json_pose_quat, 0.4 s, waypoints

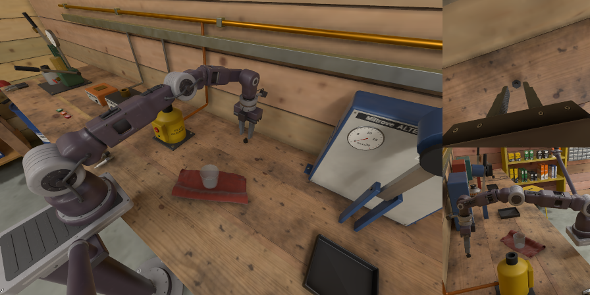R 695 -99 53, 9 0 -100, 0 -100 0, 34. Camera 172 -406 531, 55 48 -69, 66 -75 0
{"arm": {"position": [0.695, -0.099, 0.053], "rotation": [0.002, -0.999, -0.001, -0.045], "gripper": 0.034}}

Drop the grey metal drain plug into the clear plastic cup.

{"arm": {"position": [0.697, -0.099, 0.027], "rotation": [0.001, -0.999, 0.000, -0.047], "gripper": 0.031}}
